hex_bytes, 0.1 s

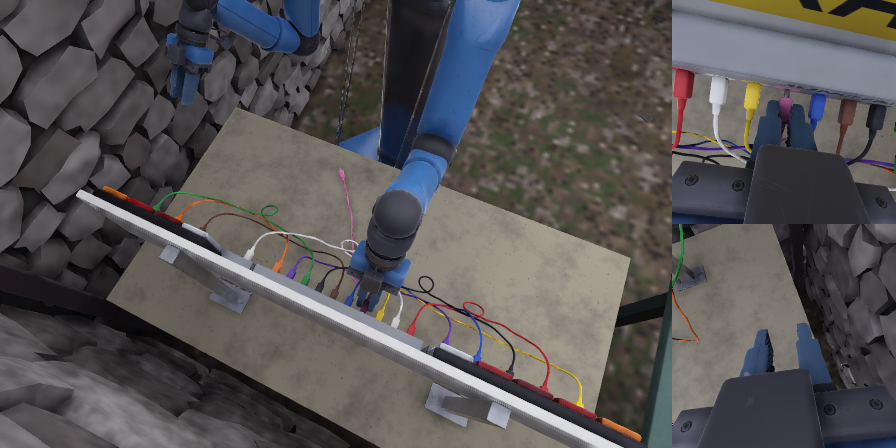R -399 747 631, -39 74 -54, -81 0 59, 26. L 19 772 152, -20 88 -42, -90 0 43, 11. Base. Camera 1042, -5 93 37, 100 5 0

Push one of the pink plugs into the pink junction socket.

800800800800800800B80826803815800800800FED800800800
